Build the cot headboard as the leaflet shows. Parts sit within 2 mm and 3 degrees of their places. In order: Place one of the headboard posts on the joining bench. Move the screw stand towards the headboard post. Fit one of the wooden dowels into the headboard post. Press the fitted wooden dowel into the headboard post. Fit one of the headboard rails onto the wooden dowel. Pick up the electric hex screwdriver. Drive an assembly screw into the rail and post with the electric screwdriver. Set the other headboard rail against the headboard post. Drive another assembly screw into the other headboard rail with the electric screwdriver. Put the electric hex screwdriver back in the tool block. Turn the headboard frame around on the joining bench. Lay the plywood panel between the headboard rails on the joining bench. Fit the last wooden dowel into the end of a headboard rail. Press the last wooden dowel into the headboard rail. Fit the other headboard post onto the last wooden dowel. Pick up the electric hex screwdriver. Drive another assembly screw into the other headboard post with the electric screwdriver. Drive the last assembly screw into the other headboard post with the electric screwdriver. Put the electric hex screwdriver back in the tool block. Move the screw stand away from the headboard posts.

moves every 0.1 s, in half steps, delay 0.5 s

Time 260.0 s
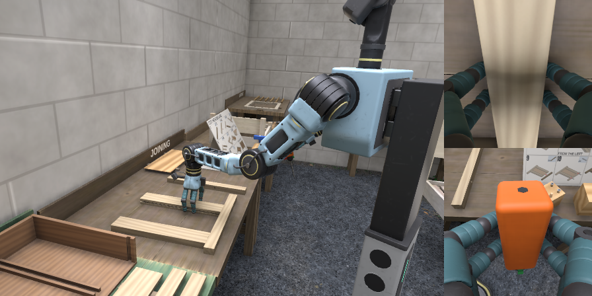C518 R584602584420557520524500597034t519478628i519528632m481528632r481478629e689575527 L476646509500600499527501596057t519535630i519461631m481462631r481535631e530579456

hold
L500484497
L501456499
L501430499
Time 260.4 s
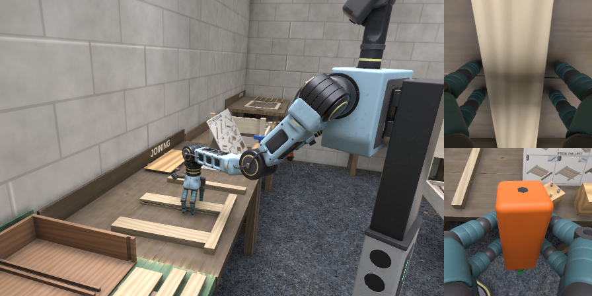C518 R584602584420557520524500597034t519478628i519528632m481528632r481478629e689575527 L476646509500600500527500596082t519548631i519450631m481451631r481547631e530579456

L500414497
L500424497
hold
L500476497
hold
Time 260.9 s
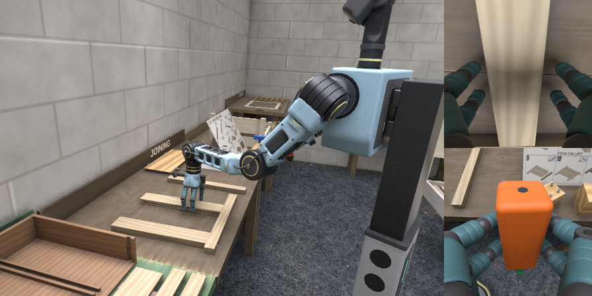C518 R584602584420557520524500597034t519478628i519528632m481528632r481478629e689575527 L476640509499600500527500596081t519548631i519452631m481452631r481548631e531579455

hold
hold
L501534496500498500500t500501500i500499500m500499500r500501500
L502566493500496500500
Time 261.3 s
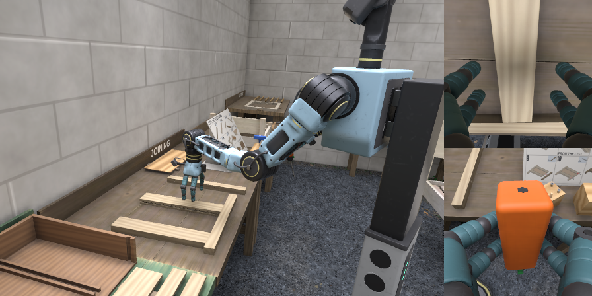C518 R584602584420557520524500597034t519478628i519528632m481528632r481478629e689575527 L476631509499600500527500596081t519548631i519452631m481452631r481548631e531579455

L502584493
L500580494
L501554496
hold
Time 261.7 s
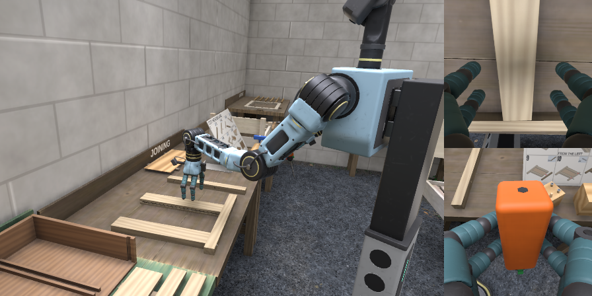C518 R584602584420557520524500597034t519478628i519528632m481528632r481478629e689575527 L476632509500600500527500596081t519549631i519452631m481452631r481548631e531579455

hold
L500502497
hold
L500500497
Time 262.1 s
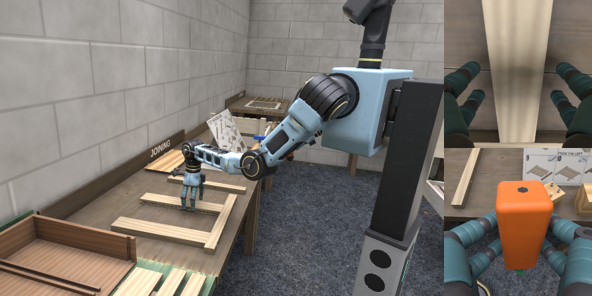C518 R584602584421557520524500597034t519478628i519528632m481528632r481478629e689575527 L476644509500600500525500597082t519549631i519451631m481451631r481549631e531579456

Lt500489500i500511500m500512500r500488500
hold
Lt500489500i500511500m500511500r500488500
Lt500489500i500511500m500511500r500489500
Lt500495499i500507499m500507499r500493499
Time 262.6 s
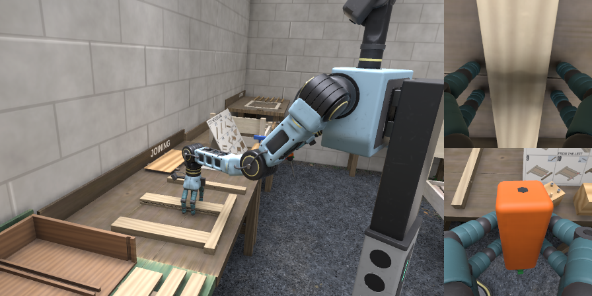C518 R584602584420557520524500597034t519478628i519528632m481528632r481478629e689575527 L476646509500600500525500597082t519549631i519451631m481451631r481549631e531579456

Lt500481496i500529493m500529493r500471493
Lt500466487i500551476m500551476r500450476
Lt500456479i500561460m500561460r500440460
hold
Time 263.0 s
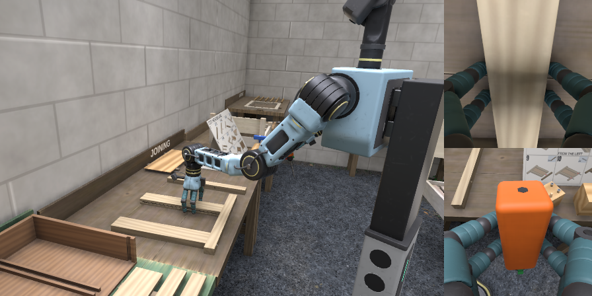C518 R584602584420557520524500597034t519478628i519528632m481528632r481478629e689575527 L476646509500600500525500597061t519538631i519461631m481462631r481538631e531579456

Lt500458480i500560461
L509496495500502497500
L524494488494510497500
L547492477492520497500
L571492465493530498500e543542450
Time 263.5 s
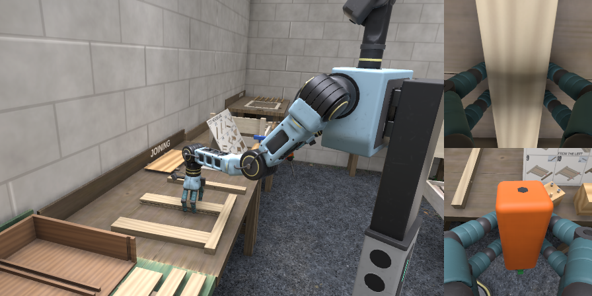C518 R584602584420557520524500597034t519478628i519528632m481528632r481478629e689575527 L476646509499600499525501597052t519533630i519465631m481465631r481534631e531579456

L594492454496538499500e557550432
L611494448497542500500e565550421
L623496452497544500500
L630490459497546500500
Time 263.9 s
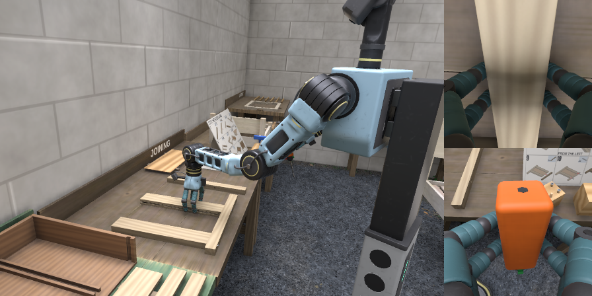C518 R584602584421557520524500597034t519478628i519528632m481528632r481478629e689575527 L478646508500600497528503596052t519533630i519465631m481465631r481533631e533581455

L629490462496546499500
Ri499443454m499443454r499551457 L627492462496548499500
L618496459494550500500
L604496455496550501500
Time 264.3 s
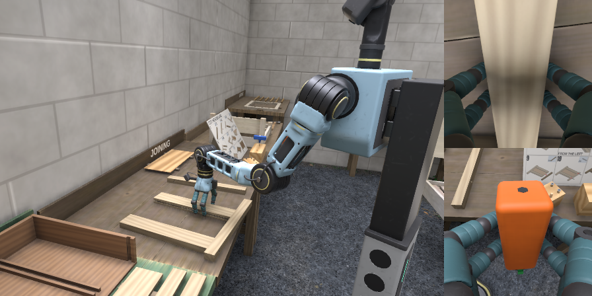C518 R584602584420557520524500597034t519478628i519528632m481528632r481478629e689575527 L493645501499600496546504589052t519533630i519465631m481465631r481533631e543589442

L589496451496552501500t500459482e524498424
L576496446499552501500e513492421
L565496443499552501500
L556496440497552503500
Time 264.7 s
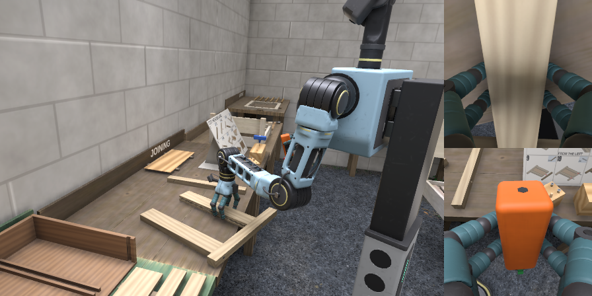C518 R584602584420557520524500597034t519478628i519528632m481528632r481478629e689575527 L511644496499600496565504576052t519533630i519465631m481465631r481533631e552592432

L549496439497552503500
L542498437497552503500
L535498438497552503500
L531496440497552503500
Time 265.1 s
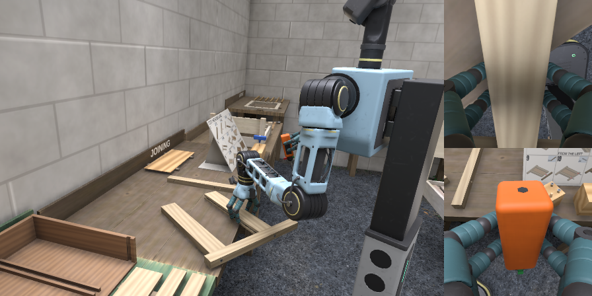C518 R584602584420557520524500597034t519478628i519528632m481528632r481478629e689575527 L528644487497600497586504551052t519533630i519465631m481465631r481533631e558592416

L527496441499552501500
L524496441499552501500
L520494442500552500500
L514494445503552500500
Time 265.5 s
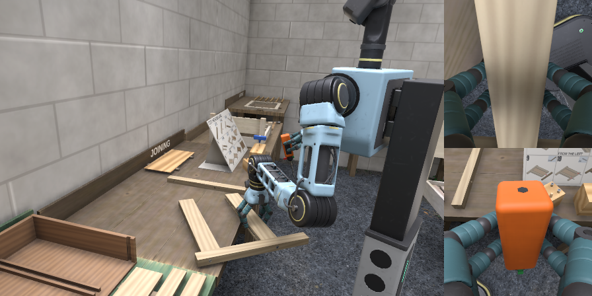C518 R584602584420557520524500597034t519478628i519528632m481528632r481478629e689575527 L535644478496600498597504524052t519533630i519465631m481465631r481533631e557588404

L511494448504550499500
L507494452506550497500e454446447
L504492458507550499500
L499492462507552499500
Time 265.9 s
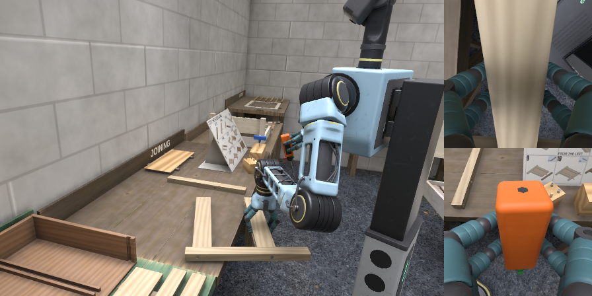C518 R584602584420557520524500597034t519478628i519528632m481528632r481478629e689575527 L539645470497600498600503499052t519533630i519465631m481465631r481533631e555584395

L496494470506552500500
L493496476506552500500
L489496486503552500500
L483496497503552500500
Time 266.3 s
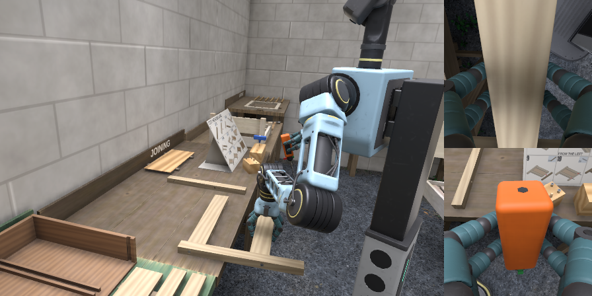C518 R584602584420557520524500597034t519478628i519528632m481528632r481478629e689575527 L541644461499600501595502470052t519533630i519465631m481465631r481533631e549576386

L470496512503552500500
L456496529503552500500
L433496540503550500500
L409496546503548500500
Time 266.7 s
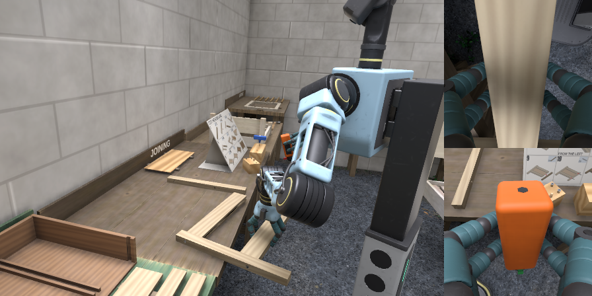C518 R584602584420557520524500597034t519478628i519528632m481528632r481478629e689575527 L540644456501600504581502441052t519533630i519465631m481465631r481533631e540567380

L389496546503546500500
L376494539503542500500
L372494531503540500500
L369494526503538500500
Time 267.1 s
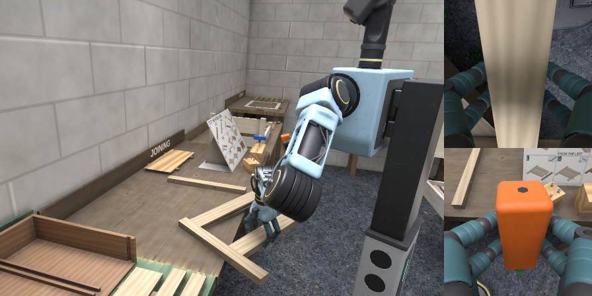C518 R584602584421557520524500597034t519478628i519528632m481528632r481478629e689575527 L536644457502600504564502423052t519533630i519465631m481465631r481533631e535567382

L369494523503538500500
L371494524503538500500
L369494526503538500500
L371494530501538499500
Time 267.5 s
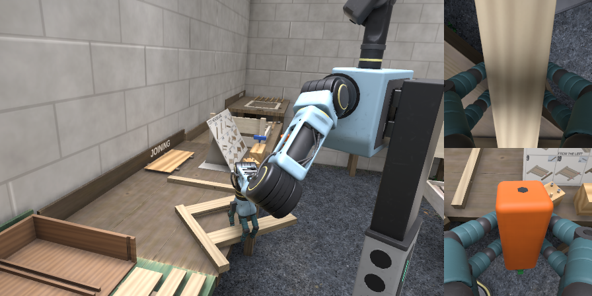C518 R584602584421557520524500597034t519478628i519528632m481528632r481478629e689575527 L517644465503600503539502408052t519533630i519465631m481465631r481533631e525568391

L375494531500536500500
L383494532501534501500
L395494529501532501500
L409496526500528503500
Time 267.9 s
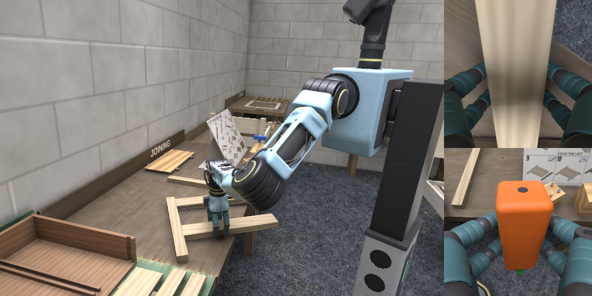C518 R584602584421557520524500597034t519478628i519528632m481528632r481478629e689575527 L499644469504600503521502402052t519533630i519465631m481465631r481533631e521569397

L422498525499524504500
L429500524499520504500
L434500524499520504500
L434500524499518504500
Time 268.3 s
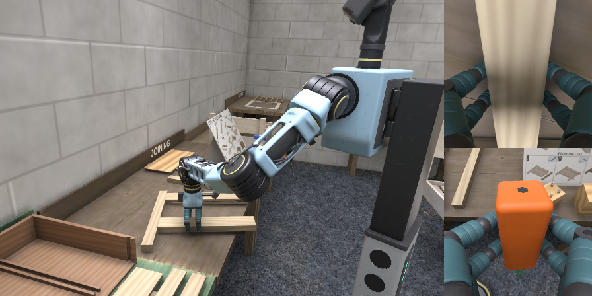C518 R584602584421557520524500597034t519478628i519528632m481528632r481478629e689575527 L478644474505600502501502400052t519533630i519465631m481465631r481533631e515570409

L436500526499518504500
L436500526499518504500
L447500520499516504500
hold
